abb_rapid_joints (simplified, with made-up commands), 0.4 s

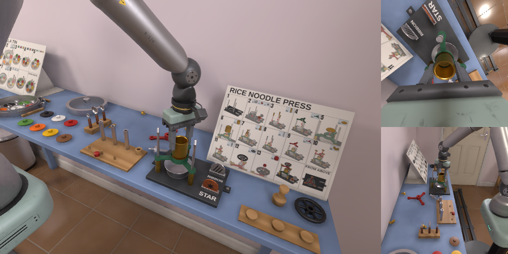R joints 40 26 -1 108 0 47 78, 408 -316 133, -1 0 -100, -87 48 1, 50. Torso joints 518. Base. Camera -41 -518 490, 80 31 -51, 41 -91 9
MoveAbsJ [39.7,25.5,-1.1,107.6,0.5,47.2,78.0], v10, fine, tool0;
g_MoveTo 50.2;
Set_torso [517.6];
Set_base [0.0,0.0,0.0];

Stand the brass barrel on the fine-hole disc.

MoveAbsJ [41.6,26.8,0.8,108.5,0.1,44.6,77.5], v40, fine, tool0;
g_MoveTo 40.2;
